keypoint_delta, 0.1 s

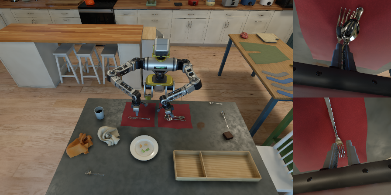R -92 1119 1007, -1 100 0, -6 0 -100, 20. L 219 1164 1018, 43 90 -4, 7 1 100, 5. Base. Camera 1210, -1 68 73, 100 1 0

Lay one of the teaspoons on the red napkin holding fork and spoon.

R500500500500500500500500500 L500500501500500495500500504 B500500500
